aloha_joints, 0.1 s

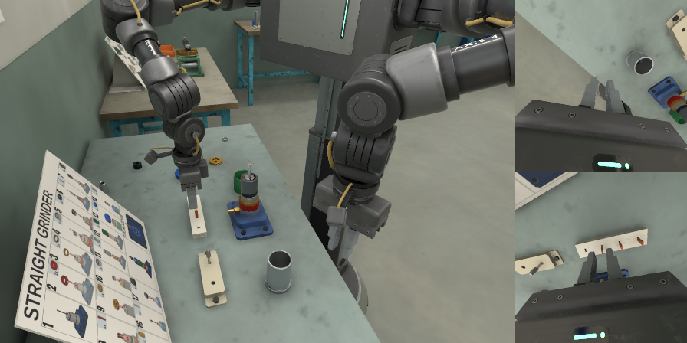R joints 85 9 -124 97 -55 -9 28, 455 -102 78, 0 0 -100, -53 -85 0, 19. L joints 98 43 -122 122 -64 -9 -15, 422 298 181, 0 0 -100, -1 -100 0, 17. Torso joints 862. Base. Camera 822 460 607, -61 -56 -55, -68 73 2
[1.705, 0.751, -2.122, 2.126, -1.124, -0.152, -0.270, 0.16, 1.485, 0.158, -2.168, 1.692, -0.968, -0.157, 0.494, 0.17, 0.862, 0.000, 0.000, 0.000]

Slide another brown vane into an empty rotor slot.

[1.705, 0.752, -2.123, 2.126, -1.124, -0.152, -0.270, 0.16, 1.450, 0.151, -2.180, 1.657, -0.950, -0.172, 0.471, 0.17, 0.862, 0.000, 0.000, 0.000]
